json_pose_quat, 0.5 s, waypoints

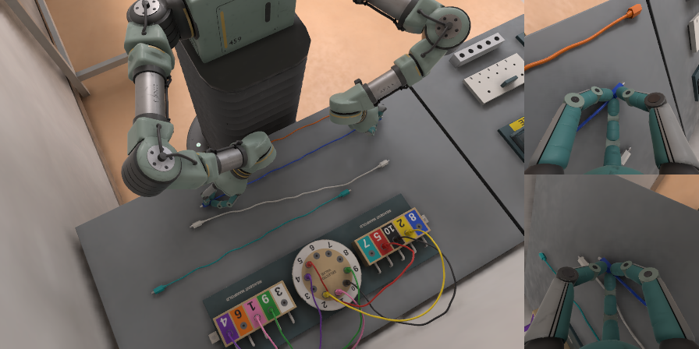R 383 -274 842, 0 -61 -79, 0 79 -61, 7, tips 0 -17 147, 9 2 144, -9 2 144. L 389 268 843, 1 61 -79, 1 79 61, 7, tips 0 16 147, 9 -2 143, -9 -2 143. Base. Camera 716 -299 1868, -30 17 -94, 48 88 0
{"right": {"position": [0.383, -0.274, 0.842], "rotation": [0.000, 0.002, 0.946, -0.324], "gripper": 0.007, "thumb": [0.000, -0.017, 0.147], "index": [0.009, 0.002, 0.144], "middle": [-0.009, 0.002, 0.144]}, "left": {"position": [0.389, 0.268, 0.843], "rotation": [0.003, 0.004, 0.946, 0.323], "gripper": 0.007, "thumb": [0.000, 0.016, 0.147], "index": [0.009, -0.002, 0.143], "middle": [-0.009, -0.002, 0.143]}, "base": [0.000, 0.000, 0.000]}

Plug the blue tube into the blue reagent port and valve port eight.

{"right": {"position": [0.430, -0.218, 0.986], "rotation": [-0.019, 0.224, 0.965, -0.132], "gripper": 0.000, "thumb": [0.000, -0.015, 0.146], "index": [-0.003, -0.001, 0.138], "middle": [0.002, 0.000, 0.138]}, "left": {"position": [0.442, 0.244, 0.987], "rotation": [-0.018, -0.218, 0.967, 0.134], "gripper": 0.000, "thumb": [0.000, 0.014, 0.146], "index": [-0.005, 0.002, 0.135], "middle": [0.004, 0.001, 0.136]}}
